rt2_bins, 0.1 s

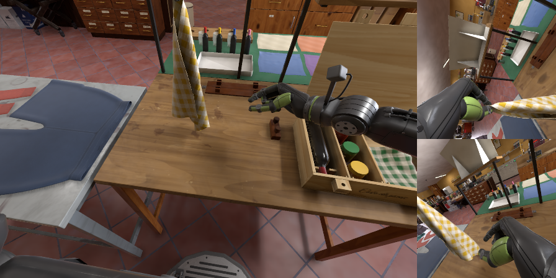R 511 -57 209, -3 90 -43, 100 4 1, 9, tips 15 30 124, 16 64 125, 6 43 74, -10 40 66, -21 39 60. L 542 128 443, 14 62 -77, -99 2 -17, 0, tips 13 -40 125, 17 -52 126, 6 -45 63, -10 -43 56, -22 -42 51. Base. Head 8 50. Camera 99 10 533, 63 9 -77, 14 -99 0

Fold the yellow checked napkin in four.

0 128 133 126 134 128 124 231 128 128 128 128 128 128 128 128 128 128 128 128 128 128 128 129 126 129 128 128 133 255 128 128 128 128 128 128 128 128 128 128 128 128 128 128 128 128 128 128 128 128
